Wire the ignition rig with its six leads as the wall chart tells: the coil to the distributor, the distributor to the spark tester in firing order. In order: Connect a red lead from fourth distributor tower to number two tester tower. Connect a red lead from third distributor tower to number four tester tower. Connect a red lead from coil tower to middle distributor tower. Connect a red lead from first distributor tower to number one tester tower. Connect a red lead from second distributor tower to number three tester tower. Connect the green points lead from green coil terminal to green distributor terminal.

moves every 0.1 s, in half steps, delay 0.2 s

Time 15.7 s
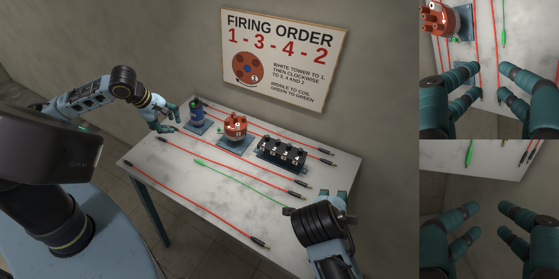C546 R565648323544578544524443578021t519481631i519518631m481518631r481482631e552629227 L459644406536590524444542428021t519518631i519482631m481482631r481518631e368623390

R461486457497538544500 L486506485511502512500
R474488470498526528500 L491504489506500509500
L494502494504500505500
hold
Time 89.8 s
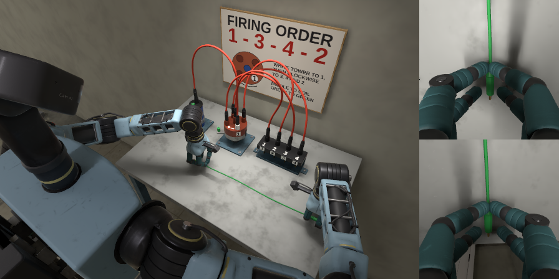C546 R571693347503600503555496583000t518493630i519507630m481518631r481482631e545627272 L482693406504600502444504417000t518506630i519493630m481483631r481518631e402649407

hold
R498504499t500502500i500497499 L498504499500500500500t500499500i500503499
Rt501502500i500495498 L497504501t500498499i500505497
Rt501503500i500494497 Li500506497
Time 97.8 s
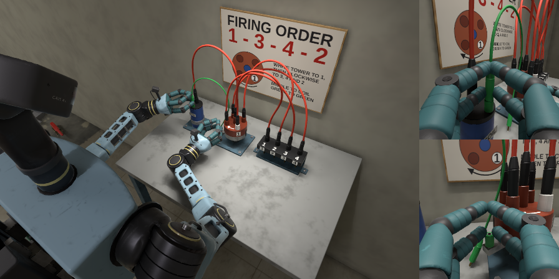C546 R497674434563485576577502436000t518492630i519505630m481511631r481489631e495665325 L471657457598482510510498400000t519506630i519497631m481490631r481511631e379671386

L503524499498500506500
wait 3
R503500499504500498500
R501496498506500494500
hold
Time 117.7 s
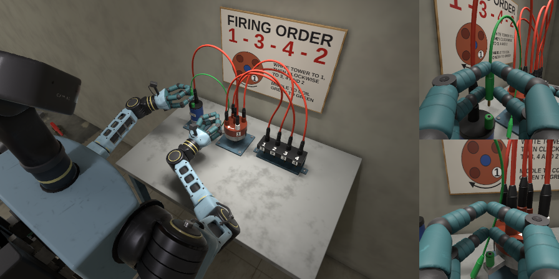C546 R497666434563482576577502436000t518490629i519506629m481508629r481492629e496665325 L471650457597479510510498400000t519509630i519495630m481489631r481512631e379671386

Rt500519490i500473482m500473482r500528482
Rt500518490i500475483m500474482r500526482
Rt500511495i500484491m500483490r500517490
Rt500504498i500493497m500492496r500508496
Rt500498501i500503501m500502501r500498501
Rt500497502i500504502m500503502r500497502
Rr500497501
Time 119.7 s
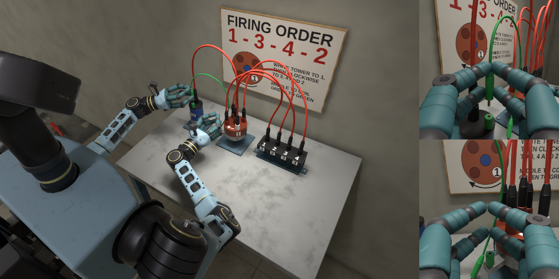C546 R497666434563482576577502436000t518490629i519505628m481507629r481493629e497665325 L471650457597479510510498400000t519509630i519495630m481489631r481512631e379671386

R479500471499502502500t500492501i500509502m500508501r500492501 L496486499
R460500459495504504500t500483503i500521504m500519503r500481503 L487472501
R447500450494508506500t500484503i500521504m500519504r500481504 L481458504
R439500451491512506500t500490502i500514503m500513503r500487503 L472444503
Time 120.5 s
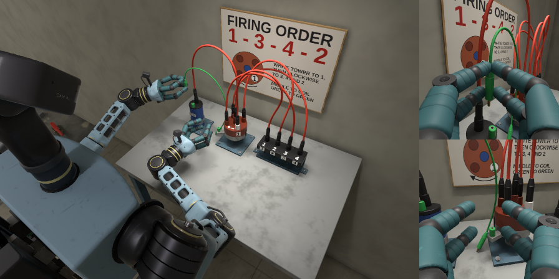C546 R483667423570491571572501430030t518476631i519523631m481523631r481476631e491668323 L465637458597479510510498401000t519509630i519495630m481489631r481512631e372668389

R473500489492508504500t500502500m500498500e474494516 L458444452i500504499
R485500494496506502500i500499500r500502500e484494513 L461458447
R494500498498504503500i500499500 L465472445
Ri500499500m500499500 L471484454
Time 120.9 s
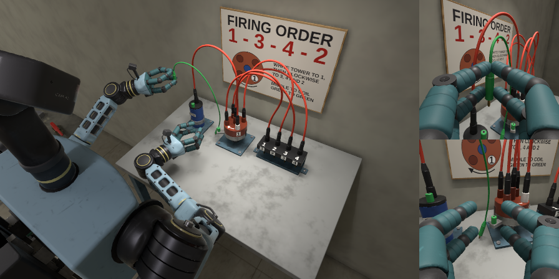C546 R477667421574497567568500426027t518478631i519522631m481522631r481478631e487667324 L457628452597479510510498401000t519509630i519496630m481489631r481512631e364667388

Ri500499500 L477492463
Rt500501500i500499500m500499500r500501500 L485496475
Ri500499500 L491498484
hold
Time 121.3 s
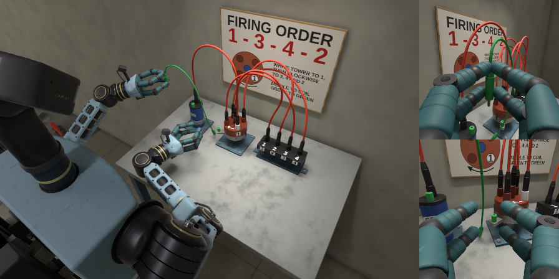C546 R477667421575498567567500425026t518479631i519521631m481521631r481479631e485667326 L452625445597479510510498401000t519509630i519496631m481489631r481512631e357667383

hold
L501498496
hold
hold
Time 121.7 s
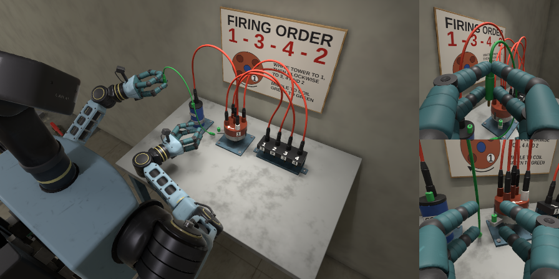C546 R477667421575499567567500425024t518480631i519520631m481520631r481480631e485667326 L451625443597479510510498400000t519509630i519496631m481489631r481512631e357667381

hold
hold
hold
hold
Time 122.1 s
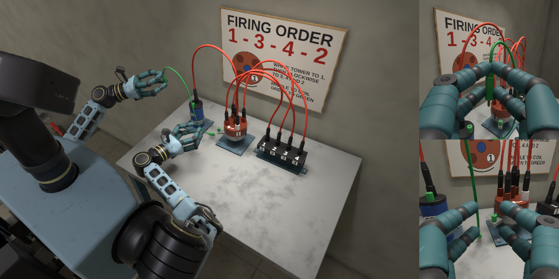C546 R477667421575499567567500425024t518480631i519520631m481520631r481480631e485667326 L451625443597479510510498400000t519509630i519496631m481489631r481512631e356667381

hold
hold
hold
Li500503498
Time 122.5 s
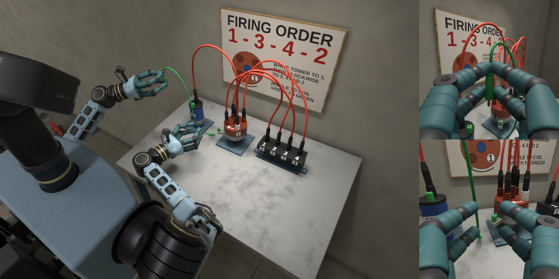C546 R477667421575499567567500425024t518480631i519520631m481520631r481480631e485667326 L451625443597479510510498400000t519509630i519496631m481489631r481512631e357667381

hold
hold
hold
hold
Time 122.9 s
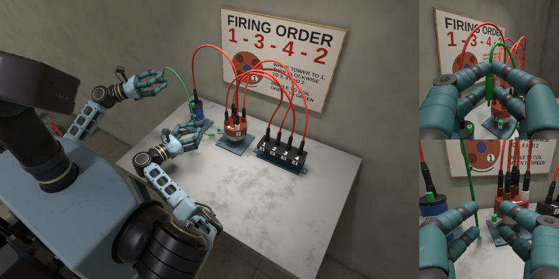C546 R477667421575499567567500425024t518480631i519520631m481520631r481480631e485667326 L451625443597479510510498400000t519509630i519496630m481489631r481512631e357667381

hold
hold
hold
hold
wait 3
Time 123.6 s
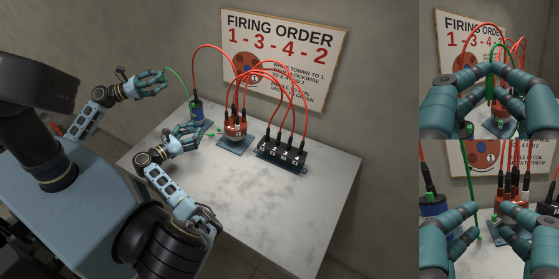C546 R477667421575499567567500425024t518480631i519520631m481520631r481480631e485667326 L451625443597479510510498400000t519509630i519496630m481489631r481512631e357667381

L509486501
L517472507
L527450511
L532434514
L531420511
L527414511500500500500
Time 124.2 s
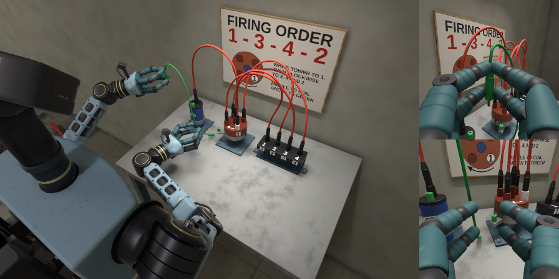C546 R477667421575499567567500425024t518480631i519520631m481520631r481480631e485667326 L455619445597479510509498400000t519509630i519496630m481489631r481512631e358664388

L518414505
L511418502
L506426499
L501438498
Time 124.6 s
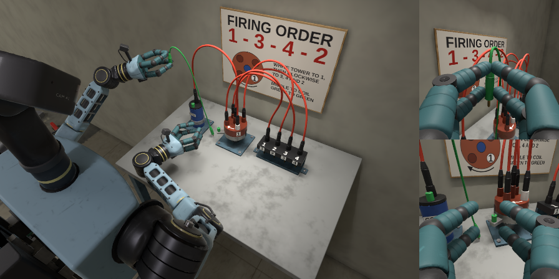C546 R477667421575499567567500425024t518480631i519520631m481520631r481480631e485667326 L459606447597479509509498400000t519509630i519496630m481489631r481512631e359659397

L499452497
L499466497
L501480496
L501490496
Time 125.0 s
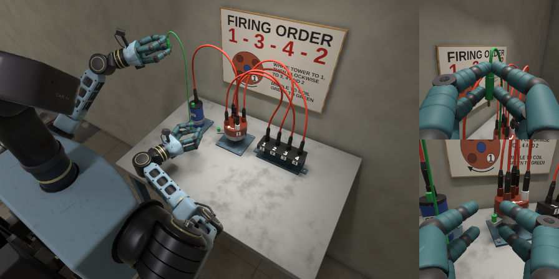C546 R477667421575498567567500425024t518480631i519520631m481520631r481480631e485667325 L459595448597479510509498400000t519509630i519496630m481489631r481512631e359652403

hold
hold
hold
hold
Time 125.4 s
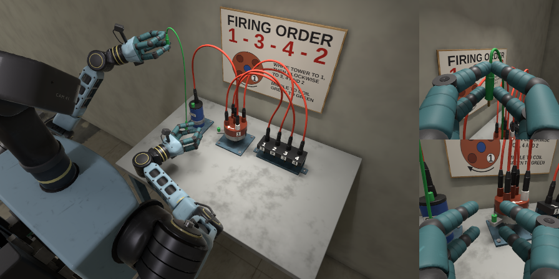C546 R477667421575499567567500425024t518480631i519520631m481520631r481480631e485667325 L459593448597479510509498400000t519509630i519496630m481489631r481512631e359651404

hold
hold
hold
hold
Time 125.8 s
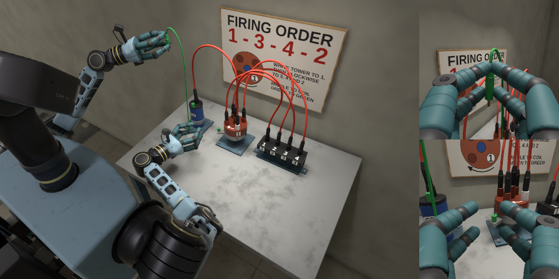C546 R477667421575499567567500425024t518480631i519520631m481520631r481480631e485667325 L459593448597479510509498400000t519509630i519496630m481489631r481512631e359651404

hold
hold
hold
hold
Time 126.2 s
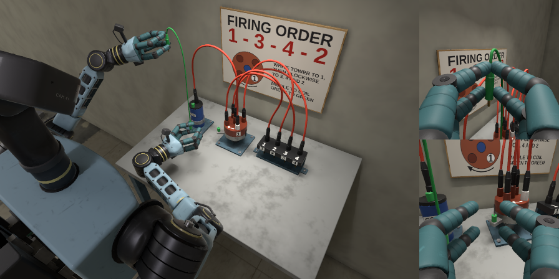C546 R477667421575499567567500425024t518480631i519520631m481520631r481480631e485667325 L459593448597479510509498400000t519509630i519496630m481489631r481512631e359651404

hold
hold
hold
hold
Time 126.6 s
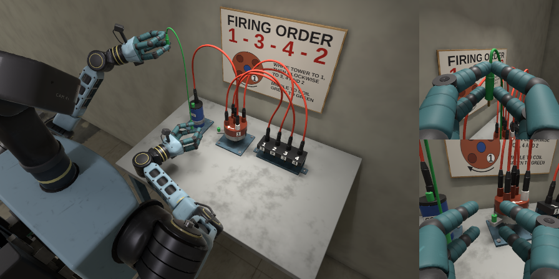C546 R477667421575499567567500425024t518480631i519520631m481520631r481480631e485667325 L459593448597479510509498400000t519509630i519496630m481489631r481512631e359651404

hold
hold
hold
hold
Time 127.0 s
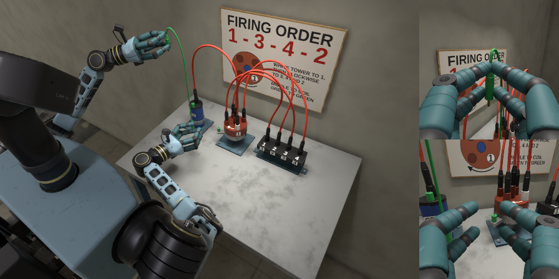C546 R477667421575499567567500425024t518480631i519520631m481520631r481480631e485667325 L459593448597479510509498400000t519509630i519496630m481489631r481512631e359651404

hold
hold
hold
hold
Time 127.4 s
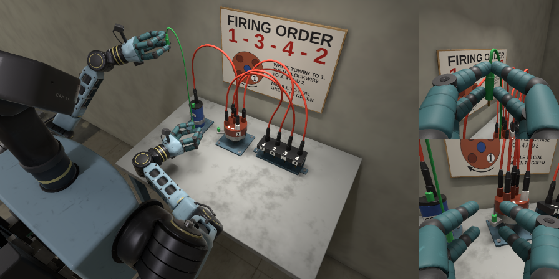C546 R477667421575499567567500425024t518480631i519520631m481520631r481480631e485667325 L459593448597479510509498400000t519509630i519496630m481489631r481512631e359651404

hold
hold
hold
hold
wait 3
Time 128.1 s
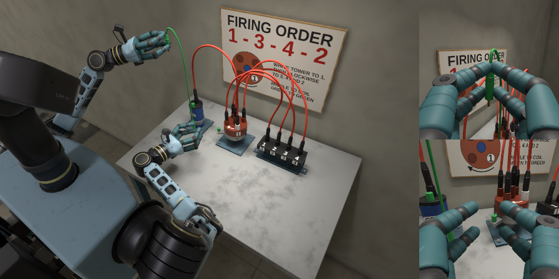C546 R477667421575499567567500425024t518480631i519520631m481520631r481480631e485667325 L459593448597479510509498400000t519509630i519496630m481489631r481512631e359651404

R491504503500490500500
R481512511500480500500
R474522521500472500500
R471528529500466500500
R474534543497464501500
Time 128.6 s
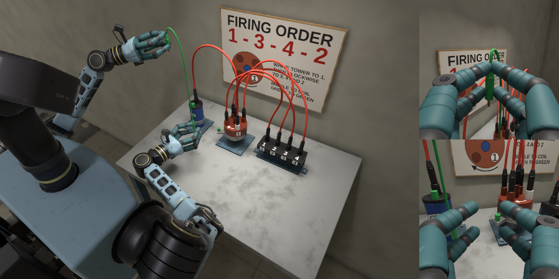C546 R475669423570499572572500430024t518480631i519520631m481520631r481480631e487667325 L459593448597479510509498400000t519509630i519496630m481489631r481512631e359651404

R482536555497464501500
R496530560499472502500e513482523
R507520558499480502500e510478528
R512510547
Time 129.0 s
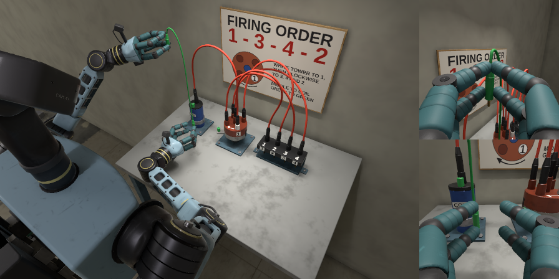C546 R470675431553499584584500447024t518480631i519520631m481520631r481480631e489666326 L459593448597479510509498400000t519509630i519496630m481489631r481512631e359651404

R512504532
R508500517
R506498506500498500500
hold
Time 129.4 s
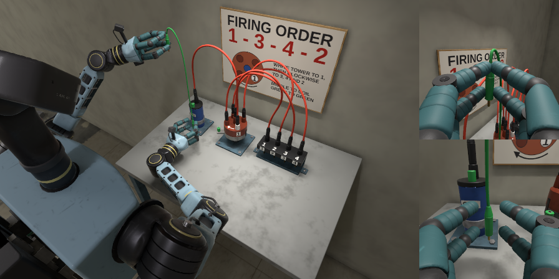C546 R472677440548500588588500452024t518480631i519520631m481520631r481480631e489663330 L459593448597479510509498400000t519509630i519496630m481489631r481512631e359651404

hold
hold
Li500504499
hold
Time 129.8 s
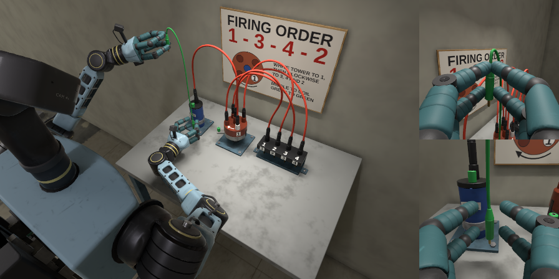C546 R472677440548500588588500452024t518480631i519520631m481520631r481480631e489663330 L459593448597479510509498400000t519509630i519496630m481489631r481512631e359651404

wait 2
R501496498t500504500i500497500m500497500r500503500
Rt500505500i500495500m500495500r500505500
R501496498t500505500
Rt500505500i500495500m500495500r500505500
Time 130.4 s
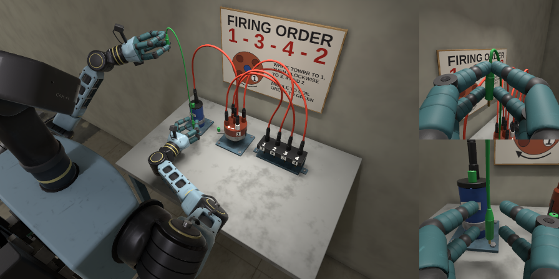C546 R472677441548500588588500452021t518482631i519519631m481519631r481481631e489663330 L459593448597479510509498400000t519509630i519496631m481489631r481512631e359651404

Rt500505500i500495500m500495500r500505500
Rt500505500m500495500
Rt500506500i500495500m500495500r500505500
Rt500505500i500495500m500500499r500499500 Li500503498
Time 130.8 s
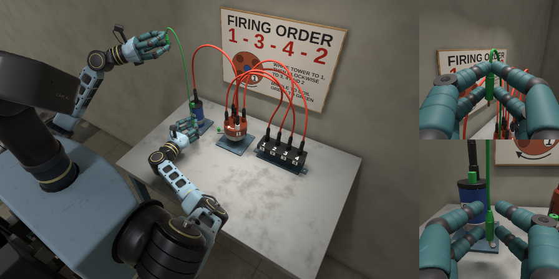C546 R472677441548500588588500452009t518488631i519513631m481513631r481487631e489663330 L459593448597479510509498400000t519509630i519496631m481489631r481512631e359651404

Rt500506500m500501500r500499500
Rt500506500i500495500
Rt500507499i500494500
Rt500506497i500492497m500493498r500508498
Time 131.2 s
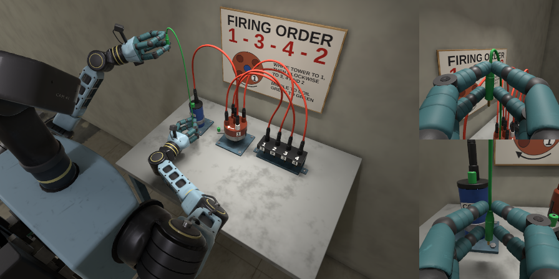C546 R472677441548500588588500452001t518493632i519510632m481513631r481486631e489663330 L459593448597479510509498400000t519509630i519496630m481489631r481512631e359651404

Rt500513493i500482491m500483493r500518493
Rt500515492i500479489m500481492r500520492
Rt500517491i500476488m500478490r500521490
Rt500520489i500473485m500475487r500524487
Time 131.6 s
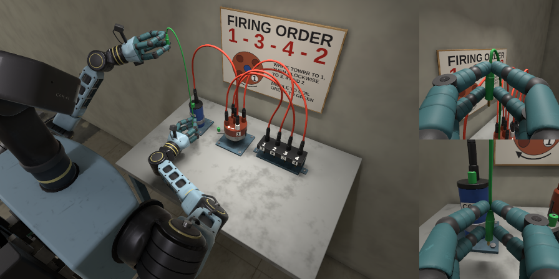C546 R472677441548500588588500452000t518494632i519510632m481512631r481489631e489663330 L459593448597479510509498400000t519509630i519496630m481489631r481512631e359651404

R507496497500502500500i500472484m500474486r500525486 L505510496500498500500
R521496497501508498500 L511538498500494500500
R535490495501516498500 L519572501500490500500e499530470
R547480491501524498500 L525602505500488500500e505546457
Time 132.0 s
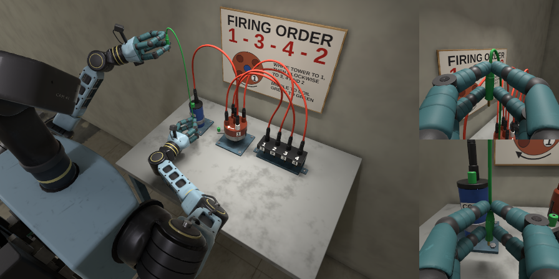C546 R473677441548500588588500452000t518494632i519510632m481511631r481489631e489663330 L460594448597479510510498401000t519509630i519496630m481489631r481512631e359652403

R553470485501530498500 L529622507500488500500
R553460483499530497500t500522487i500470482m500473484r500527484 L530632509500488500500
R551456479499530497500t500524486i500468479m500470482r500530482 L529634510500490500500
R549454478501532498500t500526484i500465476m500467479r500533479 L528636512500492500500
